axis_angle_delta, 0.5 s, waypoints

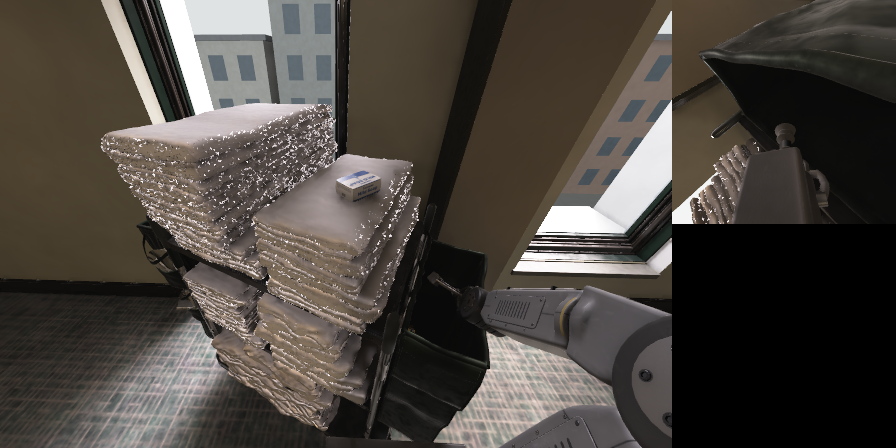R 471 -159 1060, 75 -16 -64, -58 30 -75, 40. Base. Camera 28 156 1595, 82 3 -57, 4 -100 0

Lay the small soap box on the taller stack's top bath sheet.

position: -0.8 1.4 18.9; rotation: -0.01 -0.53 0.85 17.5
